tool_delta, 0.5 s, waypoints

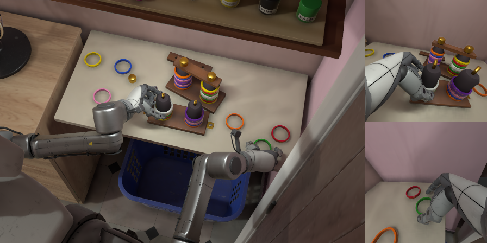R 283 1263 553, 17 72 67, 96 3 -27, 45, tips 12 8 134, 16 92 135, 7 47 80, -11 44 71. L -40 1225 677, 70 72 3, 7 -3 -100, 37, tips 12 -13 134, 16 -85 135, 7 -47 75, -11 -45 66. Base. Camera 1287, 2 89 45, 100 -2 0

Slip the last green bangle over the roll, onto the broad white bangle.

R493501508500500500491t501504500i500490500m500500500r500500500 L501500499500500500504t499503500i500497500m500500501r500500500 B500500500
